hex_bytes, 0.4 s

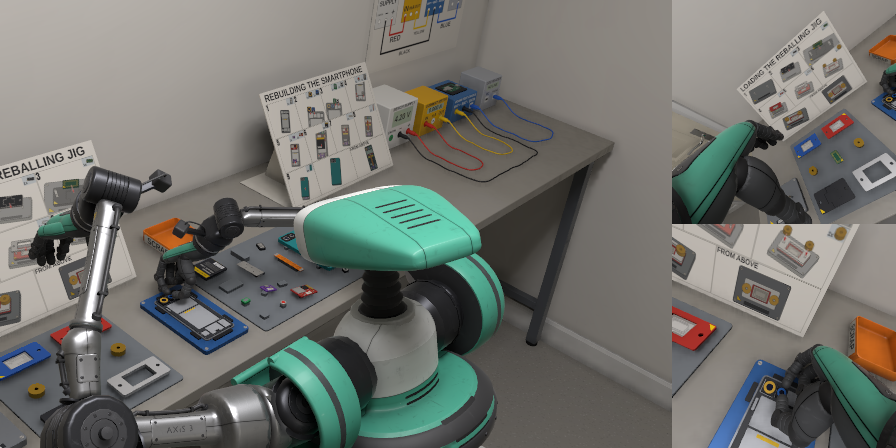R -209 1044 1422, -8 93 -36, -75 18 64, 3, tips 18 33 107, 19 58 108, 6 44 65, -10 42 58, -22 41 53. L -304 774 1101, 0 100 0, 76 0 -65, 96, tips 15 12 123, 21 -106 124, 4 -106 125, -13 -107 122, -28 -104 102. Base. Camera 1055, 6 50 86, 99 -12 0

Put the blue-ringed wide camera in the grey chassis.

7F1811802800800800FEF8007F1801800800800800800800800800800800800800800800800800800800000800800800800800800800800800800800800800800800800800800
